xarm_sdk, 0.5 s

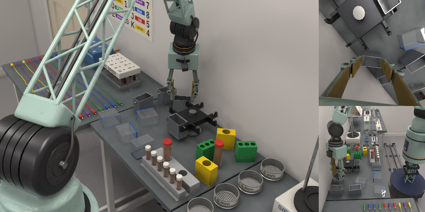R 776 450 89, 12 13 -98, -74 67 0, 76. Camera -90 -620 913, 48 69 -54, 82 -57 1
arm.set_servo_cartesian([775.8, 449.5, 88.7, -179.9, 10.0, -132.0])
arm.set_gripper_position(366)

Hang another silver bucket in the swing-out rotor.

arm.set_servo_cartesian([775.8, 449.4, 112.9, -179.9, 10.0, -132.0])
arm.set_gripper_position(322)
